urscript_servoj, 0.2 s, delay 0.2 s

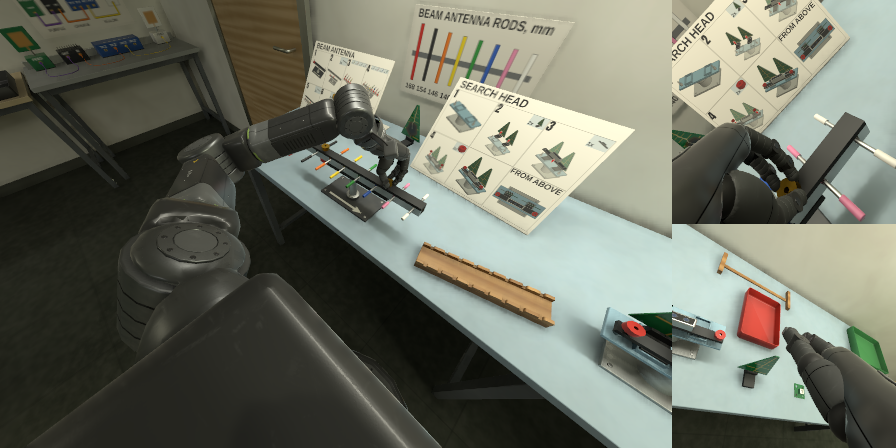R joints 82 100 -41 121 -96 101 -141, 297 -481 322, -8 -7 -99, 92 -39 -5, 30, tips 56 104 75, 27 143 97, 4 153 102, -18 144 97, -40 123 85. L joints 56 65 -44 115 66 -73 24, 470 278 148, 0 0 -100, -94 33 0, 9, tips 23 -37 123, 25 -60 125, 2 -61 125, -10 -43 56, -22 -42 51. Torso joints 297. Base. Head 45 50. Camera 62 53 541, 42 45 -79, 70 -71 -3
servoj([1.4315, 1.7418, -0.7169, 2.1200, -1.6687, 1.7588, -2.4530]) # right
rq_move(176) # right
set_thumb([0.056, 0.104, 0.075]) # right
set_index([0.027, 0.143, 0.097]) # right
set_middle([0.004, 0.153, 0.102]) # right
set_ring([-0.018, 0.144, 0.097]) # right
set_little([-0.040, 0.123, 0.085]) # right
servoj([0.9779, 1.1270, -0.7766, 2.0149, 1.1592, -1.2767, 0.4229]) # left
rq_move(231) # left
set_thumb([0.023, -0.037, 0.123]) # left
set_index([0.025, -0.060, 0.125]) # left
set_middle([0.002, -0.061, 0.125]) # left
set_ring([-0.010, -0.043, 0.056]) # left
set_little([-0.022, -0.042, 0.051]) # left
set_torso([0.297])
set_base([0.000, 0.000, 0.0000])
set_head([0.7800, 0.8803])

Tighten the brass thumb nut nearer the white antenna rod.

rq_move(177) # right
set_thumb([0.056, 0.104, 0.074]) # right
servoj([0.9781, 1.1286, -0.7579, 1.9275, 1.3508, -1.2288, 0.0871]) # left
rq_move(255) # left
set_thumb([0.011, -0.069, 0.105]) # left
set_index([0.020, -0.041, 0.117]) # left
set_middle([0.005, -0.041, 0.113]) # left
set_ring([-0.010, -0.043, 0.055]) # left
set_little([-0.021, -0.041, 0.052]) # left
set_base([0.000, 0.000, -0.0004])
